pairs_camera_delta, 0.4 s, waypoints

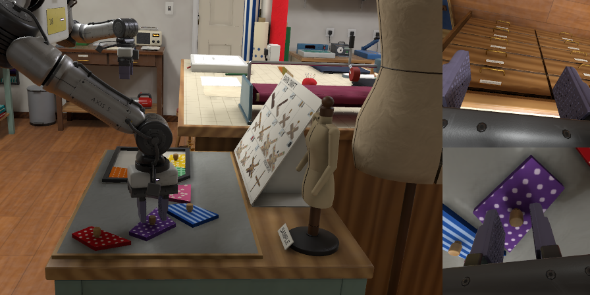R -145 138 996, -5 95 31, -94 6 -33, 31. L -369 -287 1842, -4 95 30, -7 -31 95, 94. Base. Camera 482, 4 -95 -30

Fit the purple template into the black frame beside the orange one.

R: position x=-1 y=+7 z=+2 rotation rx=+0.0 ry=+0.0 rz=+0.1 grip=-6 | L: position x=+0 y=+0 z=+0 | base forward=+0 left=+0 turn_left=+0.0
